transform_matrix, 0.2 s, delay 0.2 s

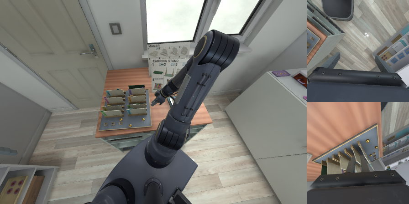R 306 -343 134, 37 46 -81, -49 84 25, 16. L 471 358 301, 0 0 -100, 0 100 0, 110. Base. Head -46 56. Camera 22 -52 756, 39 -40 -83, -72 -69 0
right matrix: -0.789 -0.490 0.372 0.306 -0.304 0.836 0.457 -0.343 -0.535 0.247 -0.808 0.134; gripper: 0.016
left matrix: -1.000 0.000 -0.002 0.471 0.000 1.000 0.001 0.358 0.002 0.001 -1.000 0.301; gripper: 0.110
base: 0.000 0.000 0.000
head: -0.803 0.975

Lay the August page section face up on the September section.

right matrix: -0.670 -0.676 0.305 0.350 -0.570 0.733 0.372 -0.273 -0.475 0.076 -0.876 0.153
left matrix: -1.000 0.000 -0.001 0.471 0.000 1.000 0.000 0.358 0.001 0.000 -1.000 0.301
head: -0.802 0.975
